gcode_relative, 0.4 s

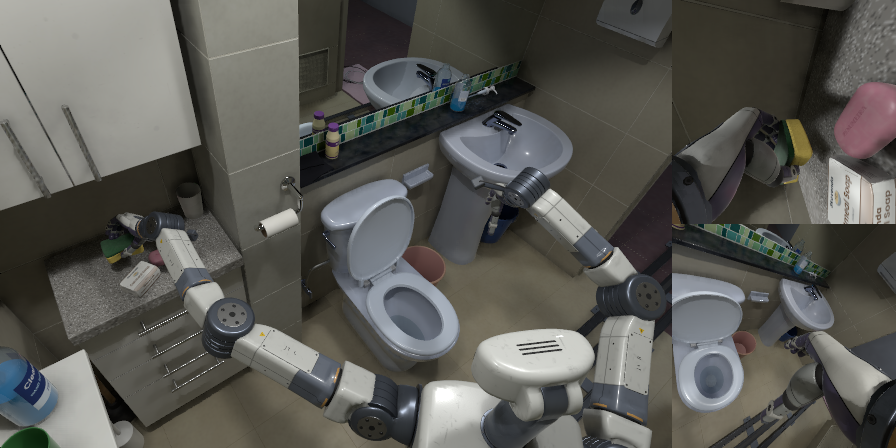R 624 3 197, 0 0 -100, 100 0 0, 96, tips 15 -12 123, 21 106 124, 4 106 125, -13 107 122, -28 104 102. L 343 971 83, -36 58 -73, -77 -63 -12, 43, tips 15 -16 125, 21 -74 125, 4 -74 125, -12 -68 122, -28 -70 109. Camera -265 275 988, 68 12 -72, 23 -97 5

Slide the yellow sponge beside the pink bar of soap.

T1 G91 G1 X0.0 Y-0.1 Z0.0
T2 G91 G1 X22.6 Y-52.9 Z-0.7 A0.1 B-0.1 C-7.8 S27.9
